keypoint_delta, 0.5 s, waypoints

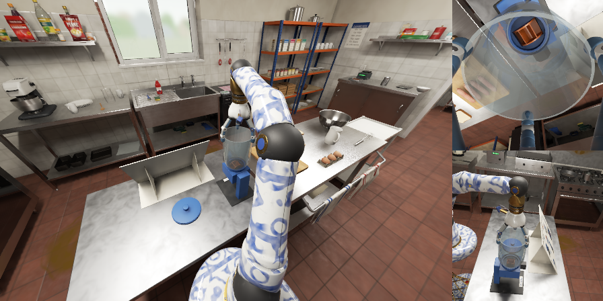R 52 350 569, 0 100 1, -84 0 54, 128, tips 0 -71 148, 63 36 147, -62 36 148. Base. Camera 714, 0 61 79, 100 0 0

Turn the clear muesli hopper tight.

R501502501380502447616500552t500528502i461477500m537478501
